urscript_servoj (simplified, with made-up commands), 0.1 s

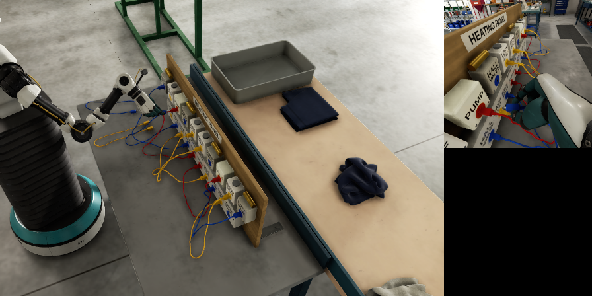R joints 28 33 99 -15 -100 110, 502 -544 211, 60 -23 -77, -35 -94 0, 2, tips 12 34 124, 19 58 125, 6 45 62, -10 42 56, -22 42 51. Torso joints 369. Base. Camera -304 -1784 1506, 48 49 -72, 74 -67 4
servoj([0.4826, 0.5795, 1.7265, -0.2662, -1.7474, 1.9120])
rq_move(250)
set_thumb([0.012, 0.034, 0.124])
set_index([0.019, 0.058, 0.125])
set_middle([0.006, 0.045, 0.062])
set_ring([-0.010, 0.042, 0.056])
set_little([-0.022, 0.042, 0.051])
set_torso([0.369])
set_base([0.000, 0.000, 0.0000])

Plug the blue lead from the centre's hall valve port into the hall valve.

servoj([0.4150, 0.7534, 1.6824, -0.0906, -1.6642, 1.9942])
rq_move(255)
set_thumb([0.017, 0.057, 0.115])
set_index([0.020, 0.037, 0.115])
set_base([0.000, 0.000, 0.0003])
